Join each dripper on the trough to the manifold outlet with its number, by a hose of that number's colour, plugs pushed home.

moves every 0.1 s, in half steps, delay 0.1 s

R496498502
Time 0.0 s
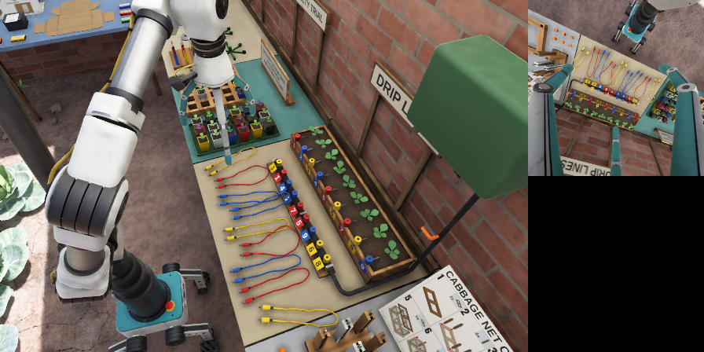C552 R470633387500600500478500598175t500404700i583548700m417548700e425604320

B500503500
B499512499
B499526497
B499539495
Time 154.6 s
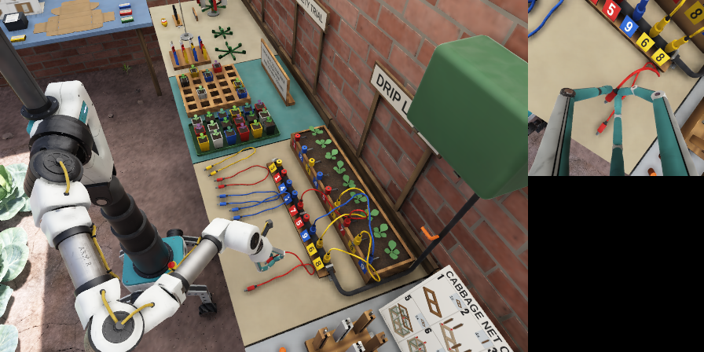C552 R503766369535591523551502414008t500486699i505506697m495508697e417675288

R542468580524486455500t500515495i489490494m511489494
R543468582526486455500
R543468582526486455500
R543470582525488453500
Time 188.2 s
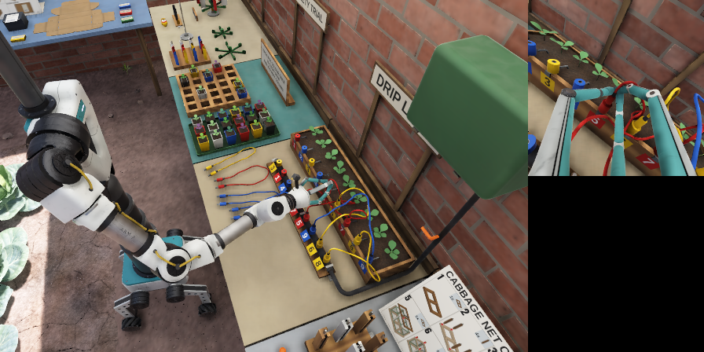C552 R557753435578526556558501419002t500491696i504497698m505506694e426725346

R499544486
R499528492m517484489
R498512498t500514495i480493489m508489494e510486481
R498500502t500498500i500505498m491500501
R498498502t500487503i515513502m478507505
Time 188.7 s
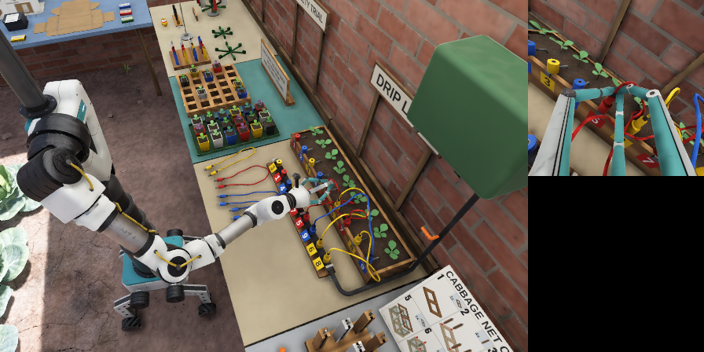C552 R557752435579528555557501418001t500491696i503497697m504507695e427724343

Rt500485504i519515503m479507505
Rt500487503i515511503m485503503
Rt500496501i505504501
R494492505t500501500m498499500
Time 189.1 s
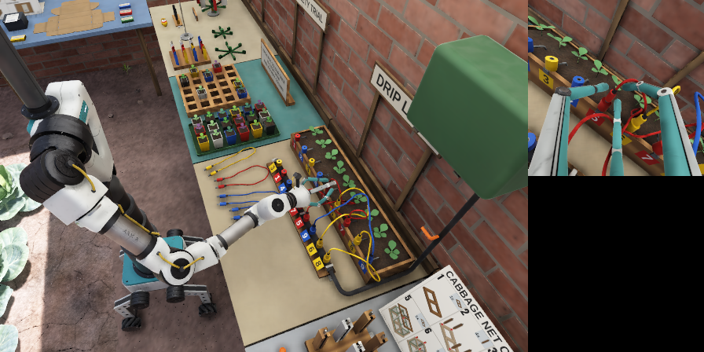C552 R557753435579530554556500417035t500474700i520512700m480512700e428723343

Rt500502499
hold
Ri502500500
Rt500503500i499498500m502498500
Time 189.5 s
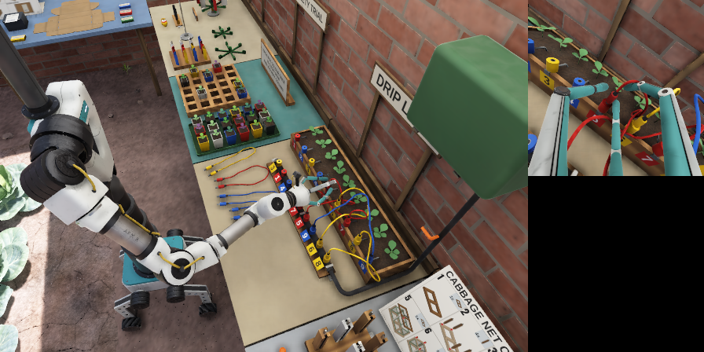C552 R557753435579530554557500417034t500476699i520512700m480512700e428723342

R498498496t500504499i495496498m506497498
R497500492t500512496i484490494m516490494
R495500492t500520493i475485489m526485489
R495500494i480489492
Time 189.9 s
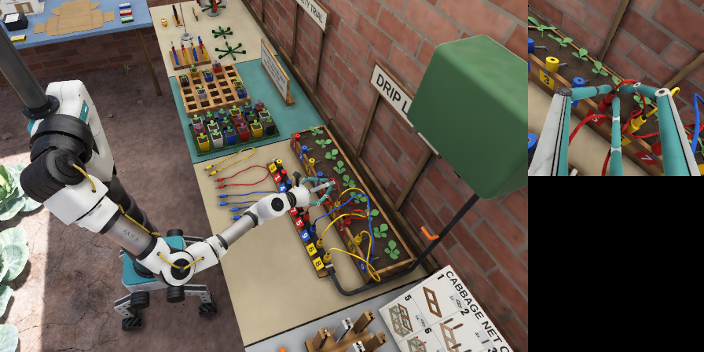C552 R557753435579530554557500418007t500484697i505503694m493507695e427723342

Rt500494503i514508506m487504505
Rt500492504i519511507m483506506
Rt500497502i506503504m494500503
Rt500513495i480488493m519489493
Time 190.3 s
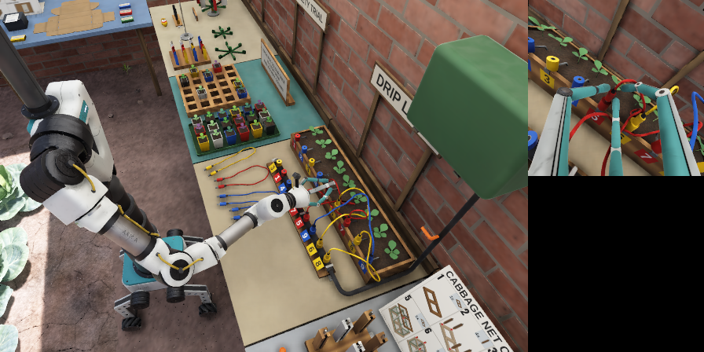C552 R557753434579530554557500418027t500480700i517510700m482510700e427723341

Rt500524491i466480485m534481485
Rt500521492
Rt500517494i483489492m517487492
R498498502
R500502504
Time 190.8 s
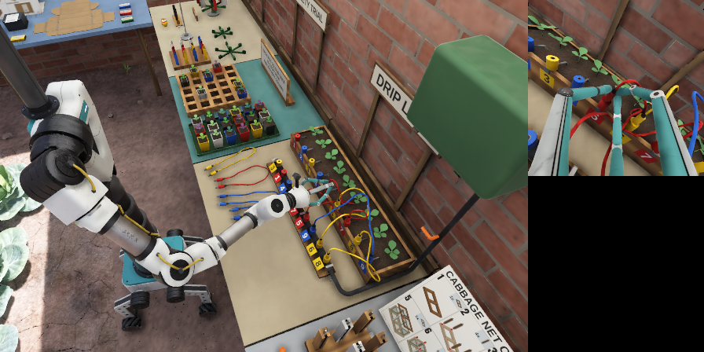C552 R557753434579530554557500418006t500484698i504503696m495506696e427723341

R500508504
R500516504
R498524500t500519494i481488491m518486492
R498532498t500521492i477487488m520485489
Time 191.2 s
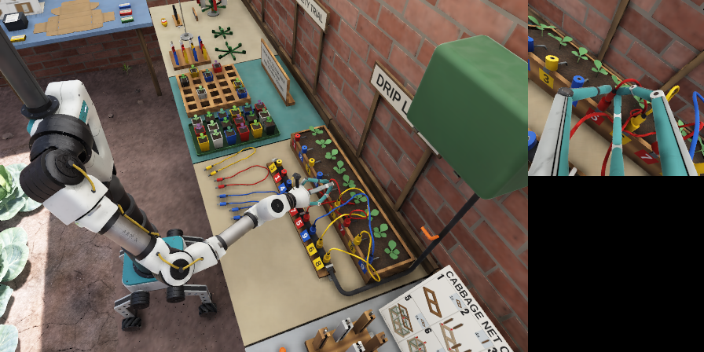C552 R557753434579530554557500418006t500484698i505503697m496506696e427724343

R498538496t500524491i473485486m523483487
R499542492t500526490i471484484m524482486
R499542490
R499542486
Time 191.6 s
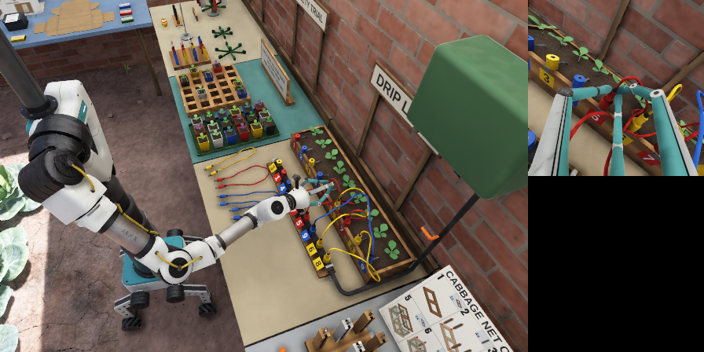C552 R557755435579528555557500418007t500484698i508502697m501506696e426725345

R499536486
R496534484
hold
hold
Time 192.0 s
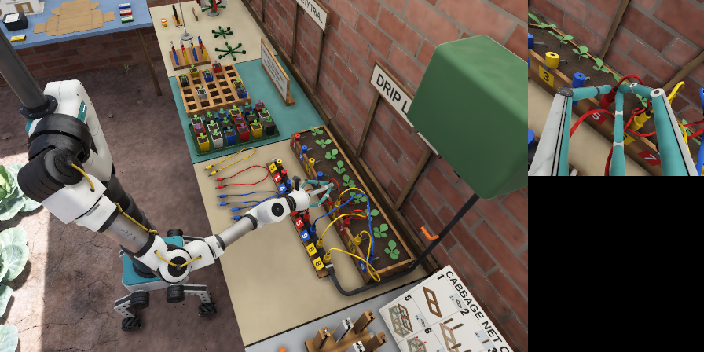C552 R557756434579528555557501418009t500483698i509501698m505505694e425726346

hold
R497524490
R497514494m516485489
R498506498t500519494i477491490m507490495
R498498502t500505499i495502498m490500502
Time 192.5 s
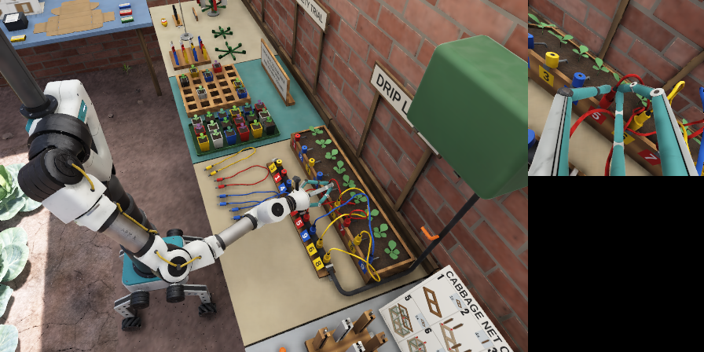C552 R557756434579529555557501418009t500483698i509501698m505505694e425725345

R498498502t500495501i509510501m477507505
Rt500493501i512510502m475508505
Rt500493501i512509502m479506504
Rt500497501i505503501m487503502
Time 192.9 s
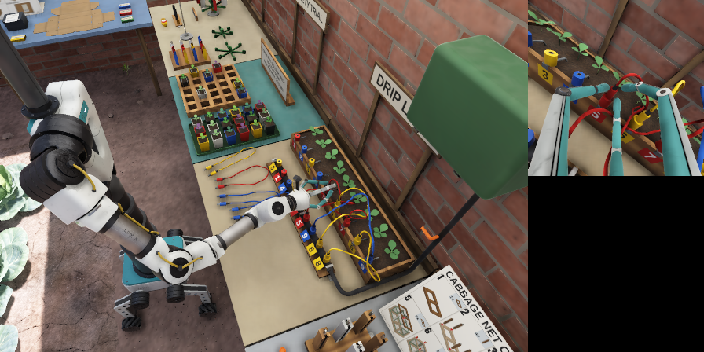C552 R558756434579530554556500417037t500476699i521513700m477513700e426725344

Ri501500500m492501501
Rt500501500i499499500
Rm499500500
Rm501499500
R496496500m503499499
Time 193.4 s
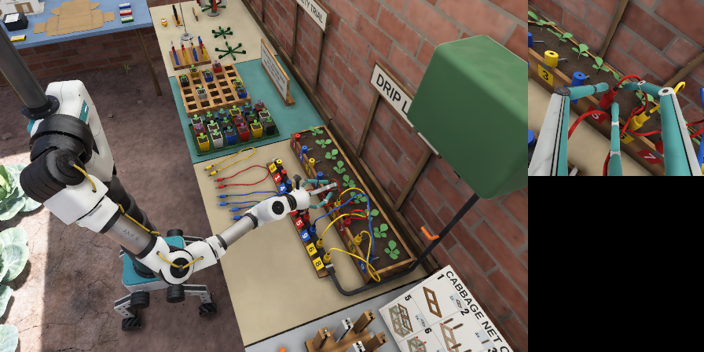C552 R557756434579530554557500418039t500476700i521512700m473513700e426724344

R490494497m504499499
R479490490m504499499
R462482478498500504500
R444470466497502508500m502499500
